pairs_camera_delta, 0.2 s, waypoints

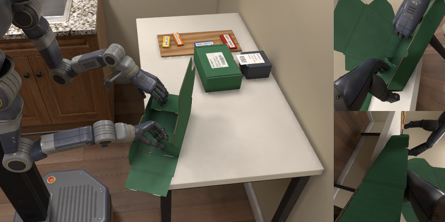R -20 122 1200, 75 60 26, 33 -69 64, 0, tips 10 40 124, 21 52 125, 4 52 124, -13 50 121, -28 49 109. L -58 -48 1320, 28 55 78, -80 -32 51, 81, tips 15 0 125, 21 -94 126, 4 -98 125, -12 -94 122, -28 -95 107. Base. Camera 973, 0 -71 -71

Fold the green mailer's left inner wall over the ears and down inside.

R: position x=+0 y=+5 z=+5 rotation rx=+0.0 ry=-0.8 rz=+0.6 thumb thumb_x=+7 thumb_y=+30 thumb_z=-14 index index_x=-2 index_y=-22 index_z=-11 middle middle_x=+0 middle_y=-5 middle_z=-2 ring ring_x=+1 ring_y=-4 ring_z=-2 little little_x=+0 little_y=+0 little_z=+0 | L: position x=+3 y=-4 z=+6 rotation rx=-2.0 ry=+5.9 rz=+6.6 grip=-3 thumb thumb_x=+0 thumb_y=-1 thumb_z=+0 index index_x=+0 index_y=+2 index_z=+0 middle middle_x=+0 middle_y=+5 middle_z=+0 ring ring_x=+0 ring_y=+0 ring_z=+0 little little_x=+0 little_y=+0 little_z=+0 | base forward=+0 left=+0 turn_left=+0.0
